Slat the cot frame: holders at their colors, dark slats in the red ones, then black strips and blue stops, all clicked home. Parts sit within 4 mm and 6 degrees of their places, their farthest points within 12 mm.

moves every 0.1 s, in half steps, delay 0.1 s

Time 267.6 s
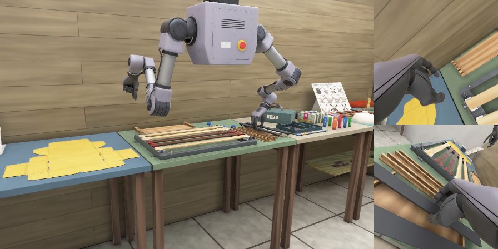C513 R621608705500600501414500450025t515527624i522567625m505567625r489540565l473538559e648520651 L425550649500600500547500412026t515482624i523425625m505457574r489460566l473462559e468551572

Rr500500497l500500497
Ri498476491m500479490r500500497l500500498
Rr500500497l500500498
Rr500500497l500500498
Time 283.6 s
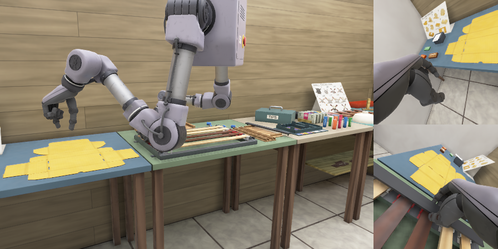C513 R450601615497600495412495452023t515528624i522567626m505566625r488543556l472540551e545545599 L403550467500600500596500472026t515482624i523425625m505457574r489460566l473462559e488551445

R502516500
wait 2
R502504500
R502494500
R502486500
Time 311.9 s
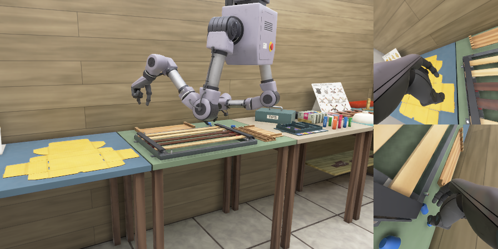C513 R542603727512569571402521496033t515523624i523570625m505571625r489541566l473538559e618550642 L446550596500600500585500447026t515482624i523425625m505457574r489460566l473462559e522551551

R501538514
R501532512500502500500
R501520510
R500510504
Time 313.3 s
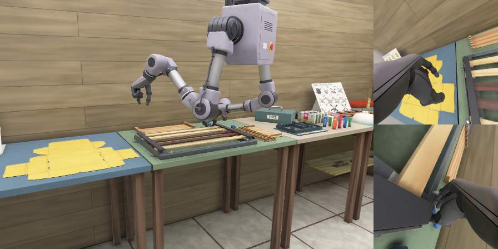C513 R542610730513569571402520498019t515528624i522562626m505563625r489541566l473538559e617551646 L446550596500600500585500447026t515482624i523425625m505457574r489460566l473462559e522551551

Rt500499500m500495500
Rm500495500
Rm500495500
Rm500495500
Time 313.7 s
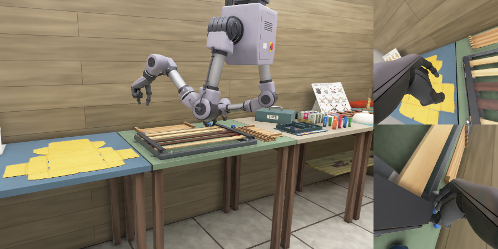C513 R542610730513569571402520498017t515527624i522562625m505557625r489541566l473538559e617551646 L446550596500600500585500447026t515482624i523425625m505457574r489460566l473462559e522551551

Rt500503500i500499500m500499500
Rt502517496i499492498m500494497r500500498l500500499
Rt503530489i499486495m500488493r500500497l500500497
R502500500t505538483i499482492m500482489
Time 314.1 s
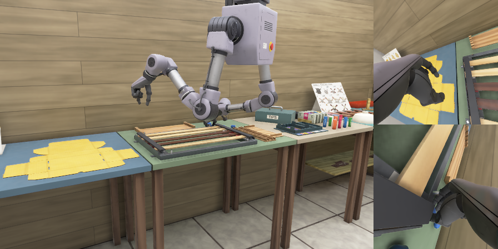C513 R542610730513569571402521498014t514529624i522560625m505556626r489541565l473538559e617551646 L446550596500600500585500447026t515482624i523425625m505457574r489460566l473462559e522551551

R502492498t505536484r500500497l500500498
R502478498498500500500i498480491m500481488r500500497l500500498
R500456498488500499500t506531487i498480492m500483490l500500498
R498442500478500499500t505524491i499484494m500486492r500500497l500500498
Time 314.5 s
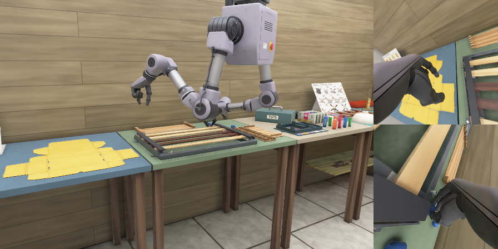C513 R543607730514570570402521498011t513532623i522561625m505555625r489541561l473538556e617551646 L446550596500600500585500447026t515482624i523425625m505457574r489460566l473462559e522551551

R496444498470498498500t505526490l500501498
R496456496464498498500t505530488i499482493m500484491r500501497l500501498
R496468496460498496500t505533485i498480492m500483490r500501497l500501498
R496478496460498496500t506534484i498479491m500482489l500501498
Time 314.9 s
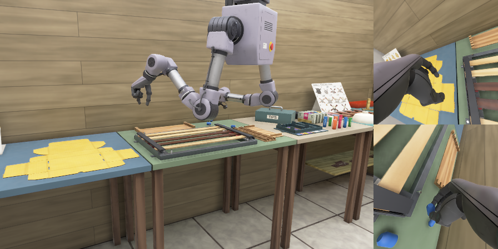C513 R542597728514584553403521492011t514532624i522561625m505554625r488541558l473539553e620551654 L446550596500600500585500447026t515482624i523425625m505457574r489460566l473462559e522551551

R496484496460498498500r500501498
R498490496460498498500l500501499
R498494498460498496500
R496494498460498496500
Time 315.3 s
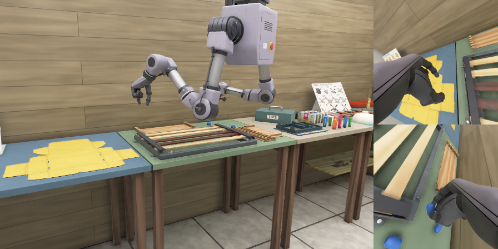C513 R542595726515595528403520484010t514532624i522561625m505554625r488542556l472540551e621549669 L446550596500600500585500447026t515482624i523425625m505457574r489460566l473462559e522551551

R496496498460498498500
R498498498460498498500
R498500498460498498500
R496500498460498498500t505531487i498480492m500484490r500501500
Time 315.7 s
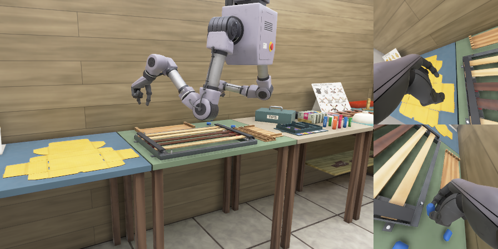C513 R541594725517598501404517477010t514532624i522561625m505554625r488542556l472540551e621544684 L446550596500600501585500447026t515482624i523425625m505457574r489460566l473462559e522551551

R496502496460498498500t505532486m500483490
R496502496460498498500t506534484i498479491m500482489
R498502496460498498500t505527489i499482493m500486492
R496502498462498498500t504523492i499484494m500487493
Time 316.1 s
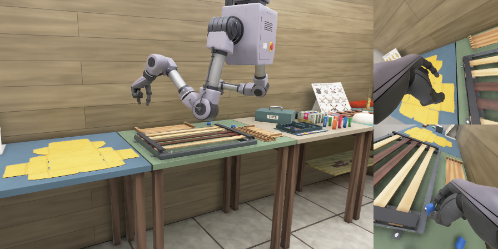C513 R541594723519594473405511472010t514532624i522561626m505554625r488543556l472540551e617541694 L446550596500600500585500447026t515482624i523425625m505457574r489460566l473462559e522551551

R496504498462498496500
R496506496462498496500t504526490i499483493m500487492
R496506496460498498500
R498508496464498498500t504530488i499482493m500486492
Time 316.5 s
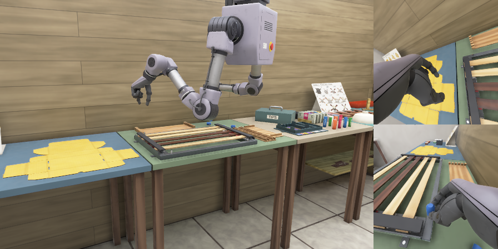C513 R540595721522583448405505468011t515531624i522561625m505553625r488543556l472540551e608539699 L446550596500600500585500447026t515482624i523425625m505457574r489460566l473462559e522551551

R496506496472498497500t505534485i498480492m500484491
R498504496482498497500t505535484i498479491m500484490
R500502498490500499500t504532486i498480492m500485491
Rt503524491i499484494m500489494
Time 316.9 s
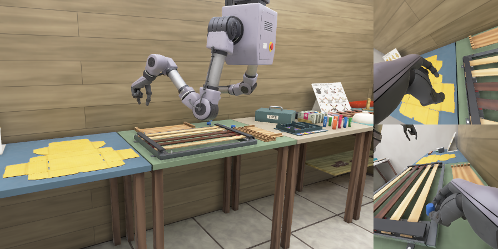C513 R540596720524571434406500466008t515533624i522561625m505552624r488543556l472540551e599538702 L446550596500600500585500447026t515482624i523425625m505457574r489460566l473462559e522551551

Rt501510496i499493498m500496499
Rt501511496
Rt499492505i500502502m500505505r501497510l501497508
Rt499495504i500499501
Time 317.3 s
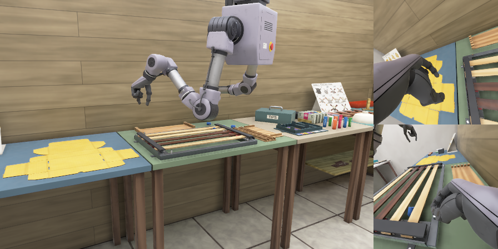C513 R540596720523571433406500467000t516545620i521554624m505545621r488543556l472540551e598538703 L446550596500600500585500447026t515482624i523425625m505457574r489460566l473462559e522551551

Rt499497503i500497501m500505503
Rt499502501i500496500r500500503
Rt500510497i500495498m500496498r500500499l500501500
Rt503524489i499488494m500489493r500500497l500501498
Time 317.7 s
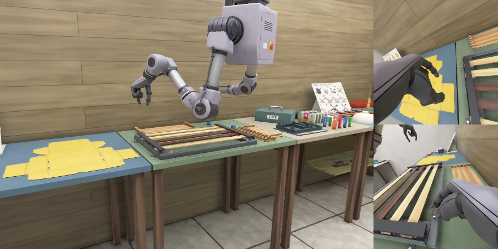C513 R540596720523571433406500467000t515541625i521553626m505550625r489540566l473537559e598538703 L446550596500600500585500447026t515482624i523425625m505457574r489460566l473462559e522551551

Rt502519491i499490495m500491494l500500497
Rt501509497i500494498m500496498r500500497l500500498
Rt500499500i500498500m500501501r500500497l500500498
Ri500499500l500500498
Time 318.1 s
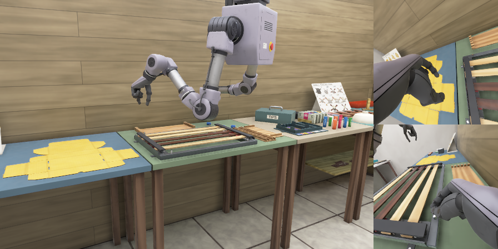C513 R540596720523571433406500467000t515544623i521553625m505548624r489540562l473538556e598538703 L446550596500600500585500447026t515482624i523425625m505457574r489460566l473462559e522551551

Rr500501498l500500498
Ri500498499l500501499
hold
hold
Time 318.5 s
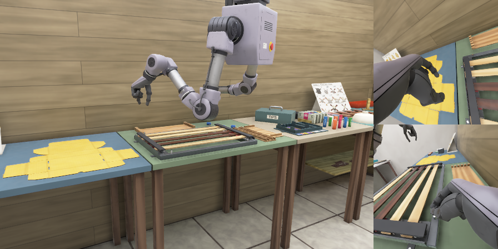C513 R540596720523571433406500467000t515542624i521553625m505549625r488541560l473538554e598538703 L446550596500600500585500447026t515482624i523425625m505457574r489460566l473462559e522551551

Rr500500501
hold
hold
Rt500503499
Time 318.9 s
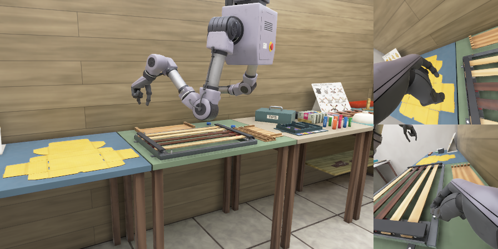C513 R540596720523571433406500467000t515542624i521553625m505549625r488541560l473539554e598538703 L446550596500600500585500447026t515482624i523425625m505457574r489460566l473462559e522551551

Ri500498499
hold
hold
hold
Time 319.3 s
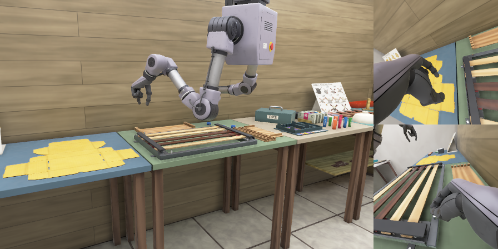C513 R540596720523571433406500467000t515542624i521553625m505549625r488541560l473539554e598538703 L446550596500600500585500447026t515482624i523425625m505457574r489460566l473462559e522551551

hold
hold
hold
hold
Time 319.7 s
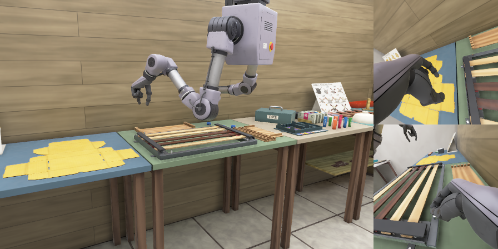C513 R540596720523571433406500467000t515542624i521553625m505549625r488541560l473539554e598538703 L446550596500600500585500447026t515482624i523425625m505457574r489460566l473462559e522551551

hold
hold
hold
hold
